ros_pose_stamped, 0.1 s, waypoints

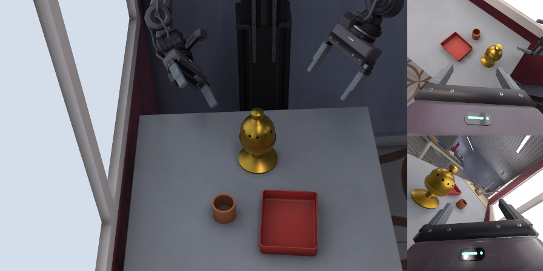R 315 -179 1015, 93 36 3, 19 -56 80, 110. L 405 124 1121, 35 -54 -77, -83 -56 2, 102. Camera 1510 -74 2175, -67 -6 -74, -1 100 -7
right_pose: {position: {x: 0.3151, y: -0.1789, z: 1.0153}, orientation: {x: 0.555, y: 0.422, z: 0.688, w: 0.202}}
right_gripper: {position: 0.1100}
left_pose: {position: {x: 0.4052, y: 0.1240, z: 1.1215}, orientation: {x: 0.832, y: -0.439, z: 0.297, w: 0.167}}
left_gripper: {position: 0.1020}

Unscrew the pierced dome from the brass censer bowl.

right_pose: {position: {x: 0.3123, y: -0.1639, z: 1.0034}, orientation: {x: 0.574, y: 0.363, z: 0.727, w: 0.104}}
left_pose: {position: {x: 0.4051, y: 0.1021, z: 1.1133}, orientation: {x: 0.745, y: -0.603, z: 0.272, w: 0.088}}
